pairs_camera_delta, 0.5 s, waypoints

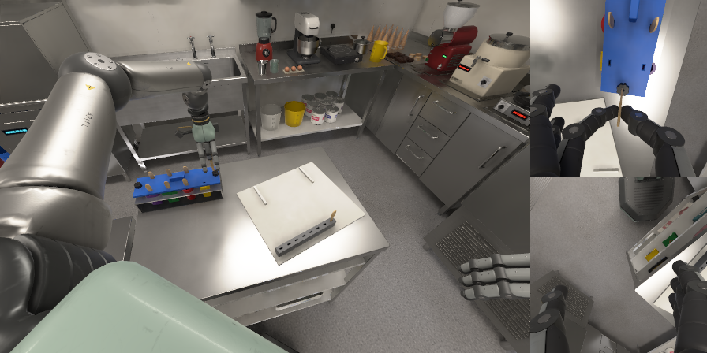R 414 200 337, 0 68 74, -90 -32 29, 126, tips 0 -75 145, 23 74 147, 0 74 147, -23 74 147. L -216 -81 825, 2 74 67, -25 -65 72, 0, tips 0 10 144, 23 -78 145, 0 -6 146, -23 -78 145. Base. Head 25 47. Camera 750, 0 -68 -74

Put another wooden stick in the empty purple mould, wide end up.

R: position x=+0 y=+0 z=+0 rotation rx=+0.0 ry=+0.0 rz=+0.0 | L: position x=-54 y=-14 z=+27 rotation rx=+0.1 ry=+1.1 rz=+1.6 thumb thumb_x=+0 thumb_y=-6 thumb_z=-3 index index_x=+0 index_y=+0 index_z=+0 middle middle_x=+0 middle_y=+10 middle_z=-5 ring ring_x=+0 ring_y=+0 ring_z=+0 | base forward=+0 left=+0 turn_left=+0.0 | head pan=-0.1 tilt=+0.0
